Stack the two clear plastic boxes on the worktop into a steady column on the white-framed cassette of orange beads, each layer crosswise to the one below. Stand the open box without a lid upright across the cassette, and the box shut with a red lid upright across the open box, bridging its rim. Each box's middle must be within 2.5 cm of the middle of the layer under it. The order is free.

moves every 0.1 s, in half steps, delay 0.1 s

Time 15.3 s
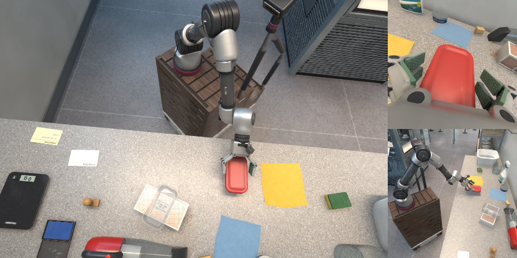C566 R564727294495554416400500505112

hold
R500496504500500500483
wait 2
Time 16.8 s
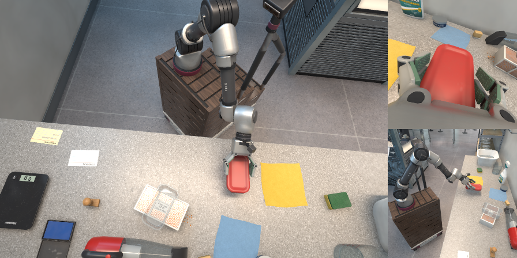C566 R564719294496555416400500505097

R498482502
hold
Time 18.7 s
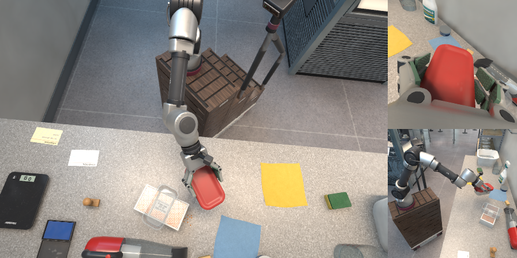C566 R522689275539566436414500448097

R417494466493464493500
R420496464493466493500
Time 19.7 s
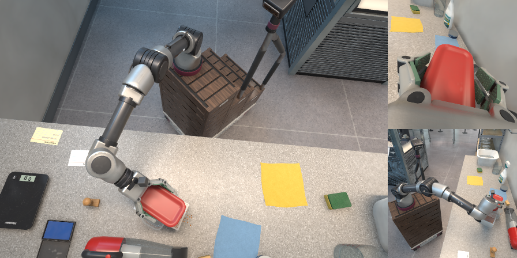C566 R485693259572554458450499414097

R496512498
R498508500500498500500
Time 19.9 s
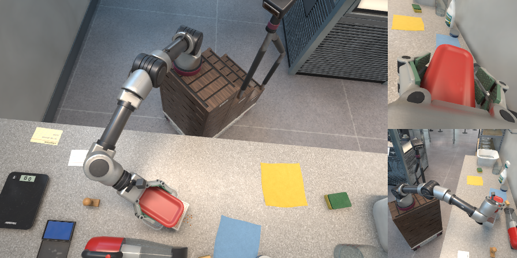C566 R484695259573555459451500413097

hold
hold
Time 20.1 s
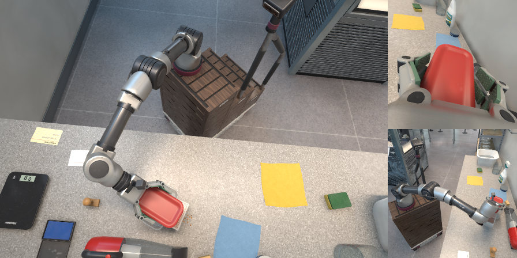C566 R484696259573555460452500412097

R502496502
hold
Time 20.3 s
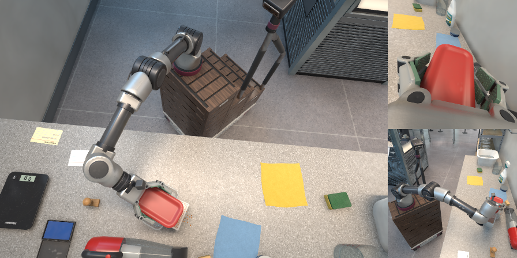C566 R484696259573555460452500412097

hold
R502498504500500500515
hold
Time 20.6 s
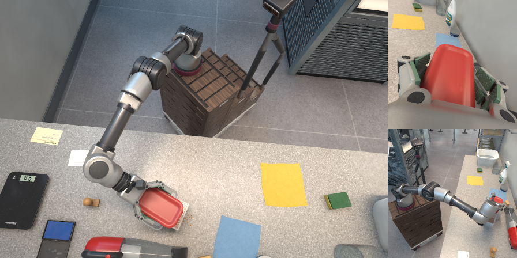C566 R484696258573555460452500412097

hold
R500496502
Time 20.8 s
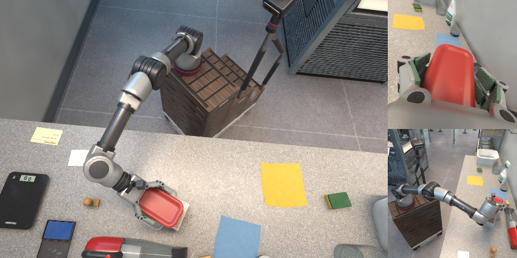C566 R484696259573555460452500412099

hold
hold
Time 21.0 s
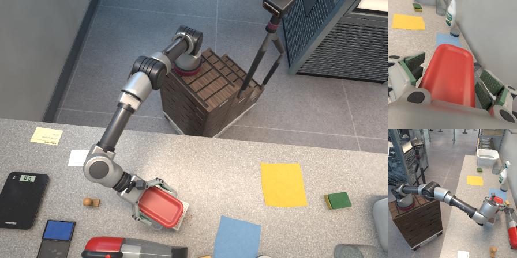C566 R484697259573555460452500412112

R500494504
R495486507
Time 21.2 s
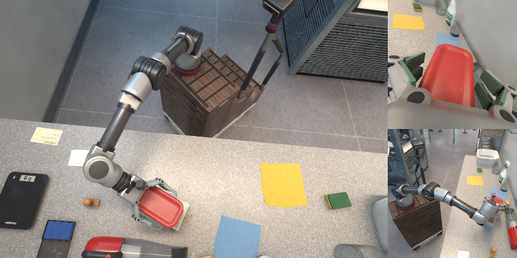C566 R484697258573555460452500412112

R487472510
R474452519498500500500
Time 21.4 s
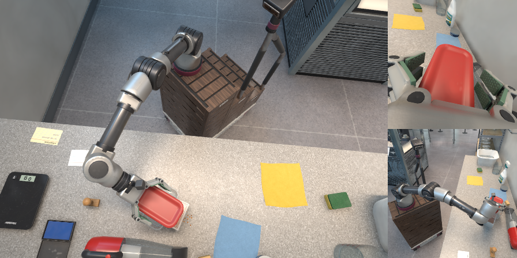C566 R484696259573555460452500412112

R458438527
R443430537498502498500
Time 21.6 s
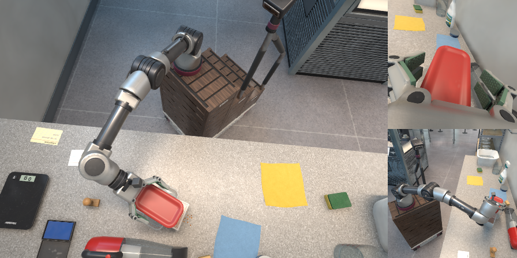C566 R481692260573555459452500412112

R432436542
R434444542
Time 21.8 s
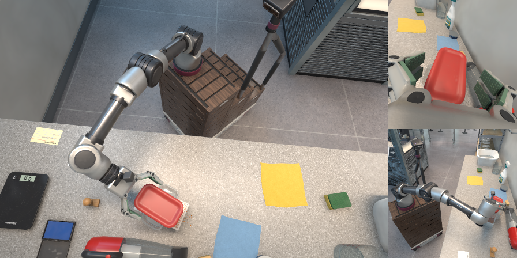C566 R475685263573554459451500413112

R441458537
R458472527498500500500
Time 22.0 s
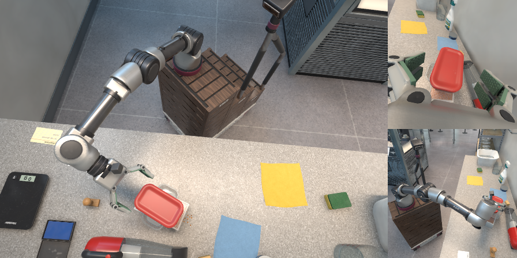C566 R468679268573554458451499413112

R476482519
R491490511
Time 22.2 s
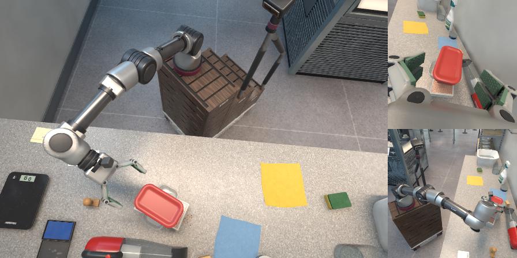C566 R463676270573553458451499413112

hold
hold
